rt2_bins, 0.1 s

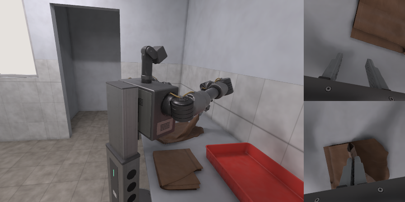R 647 -20 153, 17 25 -95, 5 -97 -24, 3. L 657 248 83, 2 -53 -85, -100 -3 0, 50. Base. Camera -460 -658 638, 62 73 -30, 77 -64 4

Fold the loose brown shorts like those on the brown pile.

0 127 138 137 134 126 128 255 128 128 128 128 128 128 139 128 128 128
